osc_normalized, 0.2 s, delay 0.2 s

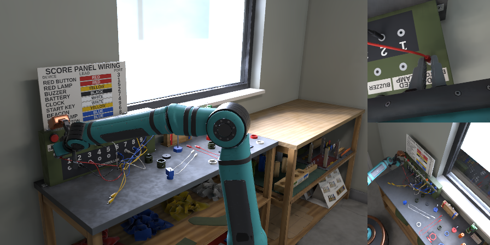R 773 383 1000, 81 12 -57, -15 99 0, 10. Camera -524 739 1508, 76 -58 -28, -61 -80 1

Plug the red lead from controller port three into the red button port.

[0.030, 0.005, 0.003, 0.000, 0.000, 0.000, 1.00]
